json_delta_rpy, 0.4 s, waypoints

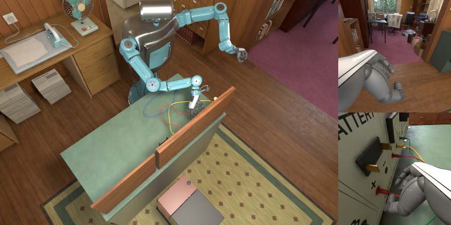R 712 -137 123, 68 15 -72, -7 -96 -26, 15, tips 17 26 107, 17 68 108, 6 44 77. L 625 442 159, 70 6 -71, 7 -100 -1, 14, tips 17 -26 107, 17 -68 108, 6 -43 75. Base. Camera 1051 -796 1294, -35 38 -86, 68 74 4

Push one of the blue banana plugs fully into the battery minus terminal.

{"right": {"position": {"x": -59.3, "y": 0.3, "z": 17.4}, "rotation": {"roll": -2.0, "pitch": -0.3, "yaw": 17.3}, "thumb": {"thumb_x": 0.0, "thumb_y": -0.8, "thumb_z": -0.2}, "middle": {"middle_x": 0.0, "middle_y": -1.1, "middle_z": -2.8}}, "left": {"position": {"x": -0.1, "y": -0.1, "z": 0.3}, "thumb": {"thumb_x": 0.0, "thumb_y": 0.4, "thumb_z": 0.0}, "index": {"index_x": 0.0, "index_y": 0.2, "index_z": -0.1}, "middle": {"middle_x": 0.0, "middle_y": -0.3, "middle_z": -0.6}}, "base": {"forward": 0.0, "left": 0.4, "turn_left": 0.0}}
